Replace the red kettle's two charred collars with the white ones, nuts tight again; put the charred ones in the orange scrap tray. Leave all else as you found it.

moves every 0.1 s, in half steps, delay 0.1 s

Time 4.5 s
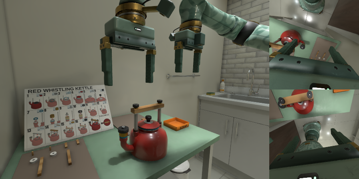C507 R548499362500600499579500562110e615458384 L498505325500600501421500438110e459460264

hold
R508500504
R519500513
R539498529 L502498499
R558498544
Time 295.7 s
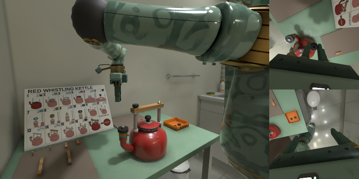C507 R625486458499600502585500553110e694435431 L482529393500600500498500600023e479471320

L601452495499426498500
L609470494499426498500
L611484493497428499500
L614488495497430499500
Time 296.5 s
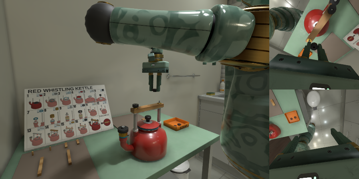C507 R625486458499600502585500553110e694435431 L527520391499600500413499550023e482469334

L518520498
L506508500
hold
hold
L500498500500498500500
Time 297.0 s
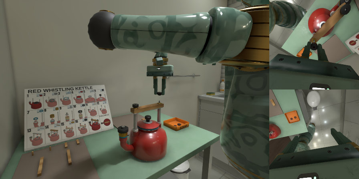C507 R625486458499600502585500553110e694435431 L529523391500600500411500546023e482471335

hold
hold
hold
L499510498e499496496
L499522498e499502498
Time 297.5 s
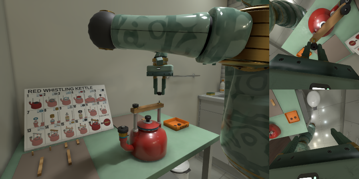C507 R625486458499600502585500553110e694435431 L529523391500600500411500545023e482471335

L499528498e497514499
L499528498
L499522498
L499514498
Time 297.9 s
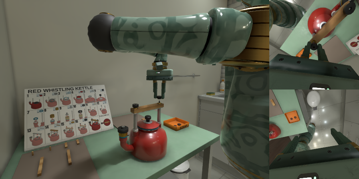C507 R625486458499600502585500553110e694435431 L529529391500600500411500545023e481474335

L501510497
L502512499
L500508500
hold
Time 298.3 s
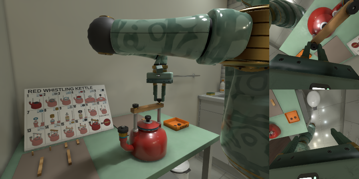C507 R625486458499600502585500553110e694435431 L529531391500600500411500545024e481475335

hold
L500500500500546500500
L500500500500594500500
L499500498500614500500
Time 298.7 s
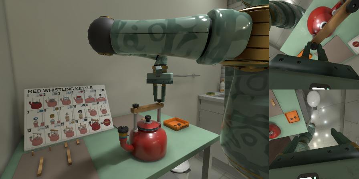C507 R625486458499600502585500553110e694435431 L529531391500600500423500563023e481473335

L499500498500614500500
L501500497499614498500
L501500497499614498500e503478501
L501500497499614498500
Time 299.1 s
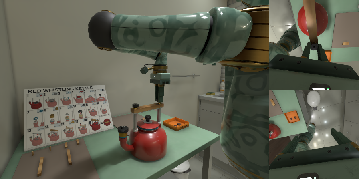C507 R625486458499600502585500553110e694435431 L528532391500600500494500600024e482470335

L501500497500614500500
L501500496500614500500
L499500496499614498500
L499500496499614498500
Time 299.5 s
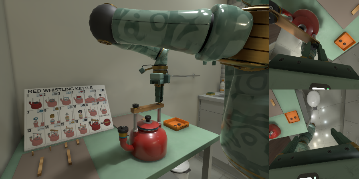C507 R625486458499600502585500553110e694435431 L529532391500600500570500571023e483466335

L499500498499614498500e504482501
L497500499500614500500
L497500499500614500500
L497500499500614500500
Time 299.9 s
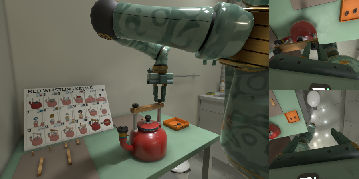C507 R626486458499600502585500553110e694435431 L529531391500600500600500496023e484463336

L497500497500616500500
L497500497499614498500e506480498
L497502497499614498500
L497502499500614500500
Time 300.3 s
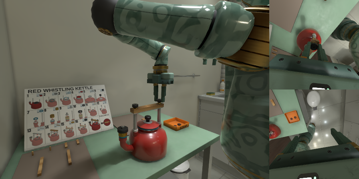C507 R625486458499600502585500553110e694435431 L529531391500600500564500424024e485459335

L496502499500616500500
L496502499500614500500
L497502497500612500500
L497502497498614501500
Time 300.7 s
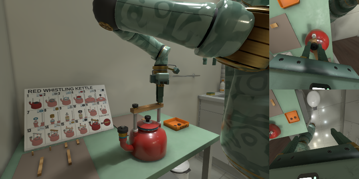C507 R625486458499600502585500553110e694435431 L529532391500600501487501401023e485457335

L497500499498616501500
L497500499499614498500
L497500499499614498500e506486500
L497500499500616500500
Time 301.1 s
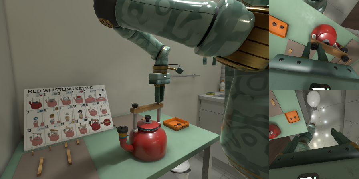C507 R625486458499600502585500553110e694435431 L529532390500600501418500443024e486455335

L498500501500606500500
L498500501500566500500
L500500500500526500500
hold
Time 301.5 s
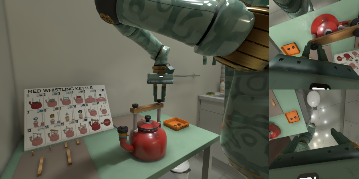C507 R625486458499600502585500553110e694435431 L529532390500600500400500501023e487454336

hold
L500500500500454500510
L500500500500408500500
L500500500500386500500
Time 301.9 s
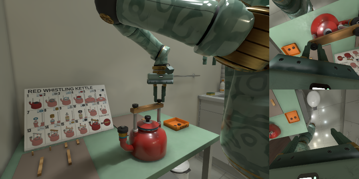C507 R625486458499600502585500553110e694435431 L529532390500600500402500480034e486455336

L500500500500384500500
L499500498501386502500e498506501
L499500498501388502500
L501500497500386500500
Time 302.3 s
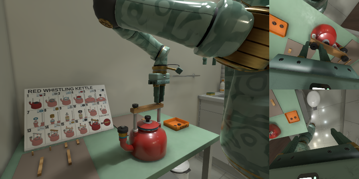C507 R625486458499600502585500553110e694435431 L528532391499600500449500414033e486456336

L500500500500384500500
L500498500500384500500
L500500500500386500500
L502500499501388502500e499506503
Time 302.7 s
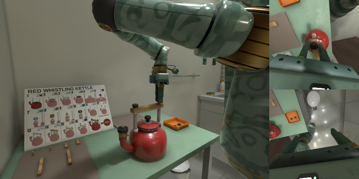C507 R625486458499600502585500553110e694435431 L528532390500600500530500405033e484460335

L501500497501386502500
L501498497500386500500
L500500500500386500500
L498500501500386500500
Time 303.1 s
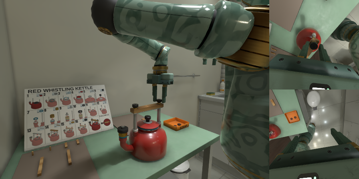C507 R625486458499600502585500553110e694435431 L529532390500600500590500457033e484462335

L500500500500386500500
L501498497500386500500
L502498499499386503500
L502500499499386503500e499508504
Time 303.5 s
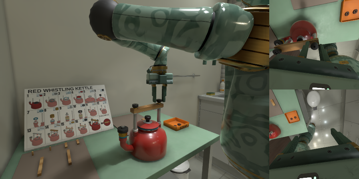C507 R625486458499600502585500553110e694435431 L528532390501600500596499528033e483465335

L500500500501386502500
L500500500500384500500
L499500498500386500500
L500500500500386500500
